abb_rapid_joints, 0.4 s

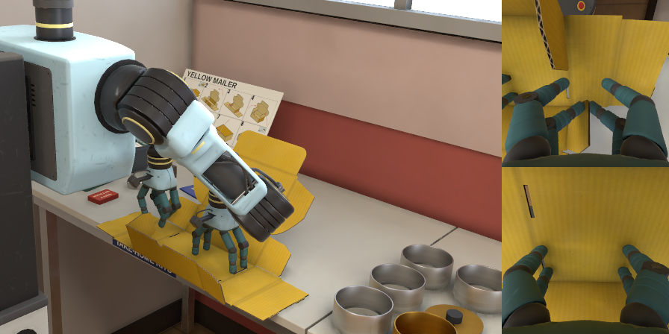R joints 39 22 -68 89 44 -87 -31, 416 -62 795, 0 0 -100, 0 100 0, 103, tips 19 -60 131, 19 59 131, -19 59 131, -19 -59 131. L joints 38 36 -63 102 49 -90 -37, 414 141 829, 0 0 -100, 4 100 0, 43, tips 19 30 131, 19 -30 131, -19 -7 126, -19 10 127. Torso joints 759. Base. Camera -592 -978 1520, 72 60 -35, 65 -76 6
T_ROB_R: MoveAbsJ [39.1,21.7,-68.5,89.0,43.9,-87.2,-30.5], vmax, fine, tool0;
T_ROB_R: g_MoveTo 103.1;
T_ROB_R: Set_thumb [18.7,-60.1,130.6];
T_ROB_R: Set_index [18.6,59.2,130.6];
T_ROB_R: Set_middle [-18.6,58.8,130.6];
T_ROB_R: Set_ring [-18.6,-59.0,130.9];
T_ROB_L: MoveAbsJ [37.6,36.5,-62.7,101.8,49.4,-89.5,-36.9], vmax, fine, tool0;
T_ROB_L: g_MoveTo 43.4;
T_ROB_L: Set_thumb [18.6,29.8,130.9];
T_ROB_L: Set_index [18.6,-29.8,130.9];
T_ROB_L: Set_middle [-18.6,-7.2,125.9];
T_ROB_L: Set_ring [-18.6,9.7,127.4];
Set_torso [759.4];
Set_base [0.0,0.0,0.0];

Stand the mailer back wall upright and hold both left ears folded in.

T_ROB_R: MoveAbsJ [38.6,21.5,-69.0,87.7,43.5,-85.8,-31.2], vmax, fine, tool0;
T_ROB_R: g_MoveTo 99.8;
T_ROB_R: Set_thumb [18.7,-57.9,131.5];
T_ROB_R: Set_index [18.6,57.2,131.9];
T_ROB_R: Set_middle [-18.6,57.8,132.0];
T_ROB_R: Set_ring [-18.6,-57.6,132.0];
T_ROB_L: MoveAbsJ [36.0,34.5,-64.6,103.7,46.9,-90.1,-33.1], vmax, fine, tool0;
T_ROB_L: Set_thumb [18.6,30.4,130.8];
T_ROB_L: Set_index [18.6,-30.1,130.6];
T_ROB_L: Set_middle [-18.6,-0.2,122.7];
T_ROB_L: Set_ring [-18.6,1.9,124.0];
Set_torso [758.4];
